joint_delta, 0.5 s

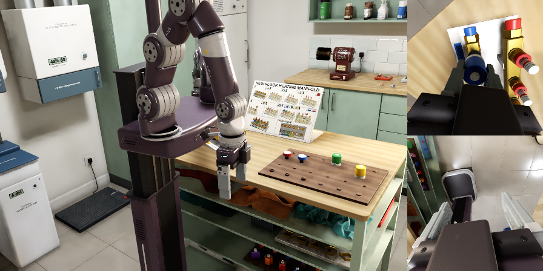R joints 13 18 14 131 0 17 -13, 328 -248 269, 0 0 -100, 0 -100 0, 94. L joints 126 77 11 35 0 53 0, -284 654 135, -4 6 -100, 81 59 0, 39. Torso joints 909. Base. Camera 693 -1024 759, -46 81 -37, 88 48 -6

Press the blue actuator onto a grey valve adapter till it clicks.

L501513495491500500499490 B500500500
